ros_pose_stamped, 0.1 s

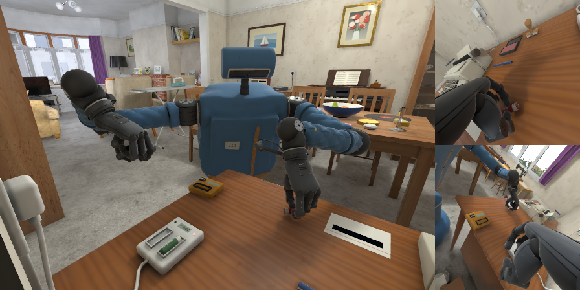R 561 -379 886, 0 0 -100, 34 94 0, 6, tips 17 30 108, 25 62 109, 6 44 75, -13 40 66. L 653 29 759, 0 0 -100, -100 -3 0, 1, tips 17 -34 107, 25 -58 109, 6 -44 66, -13 -41 59. Camera 1079 -221 1108, -94 11 -33, 12 99 -1
right_pose: {position: {x: 0.5609, y: -0.3791, z: 0.8860}, orientation: {x: 0.172, y: 0.985, z: 0.000, w: 0.002}}
right_gripper: {position: 0.0061}
right_thumb: {thumb_x: 0.0171, thumb_y: 0.0302, thumb_z: 0.1079}
right_index: {index_x: 0.0253, index_y: 0.0621, index_z: 0.1087}
right_middle: {middle_x: 0.0056, middle_y: 0.0436, middle_z: 0.0748}
right_ring: {ring_x: -0.0131, ring_y: 0.0402, ring_z: 0.0664}
left_pose: {position: {x: 0.6527, y: 0.0293, z: 0.7586}, orientation: {x: 0.717, y: -0.697, z: -0.002, w: 0.001}}
left_gripper: {position: 0.0005}
left_thumb: {thumb_x: 0.0172, thumb_y: -0.0337, thumb_z: 0.1075}
left_index: {index_x: 0.0249, index_y: -0.0576, index_z: 0.1093}
left_middle: {middle_x: 0.0056, middle_y: -0.0437, middle_z: 0.0657}
left_ring: {ring_x: -0.0134, ring_y: -0.0411, ring_z: 0.0586}

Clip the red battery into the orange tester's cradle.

right_pose: {position: {x: 0.5608, y: -0.3792, z: 0.8861}, orientation: {x: 0.172, y: 0.985, z: 0.000, w: 0.002}}
right_gripper: {position: 0.0066}
right_thumb: {thumb_x: 0.0174, thumb_y: 0.0293, thumb_z: 0.1078}
right_index: {index_x: 0.0254, index_y: 0.0620, index_z: 0.1086}
right_middle: {middle_x: 0.0056, middle_y: 0.0436, middle_z: 0.0749}
right_ring: {ring_x: -0.0133, ring_y: 0.0406, ring_z: 0.0659}
left_pose: {position: {x: 0.6495, y: 0.0238, z: 0.7932}, orientation: {x: 0.702, y: -0.713, z: -0.002, w: 0.001}}
left_thumb: {thumb_x: 0.0183, thumb_y: -0.0369, thumb_z: 0.1065}
left_index: {index_x: 0.0249, index_y: -0.0540, index_z: 0.1076}
left_middle: {middle_x: 0.0056, middle_y: -0.0437, middle_z: 0.0651}
left_ring: {ring_x: -0.0132, ring_y: -0.0413, ring_z: 0.0582}
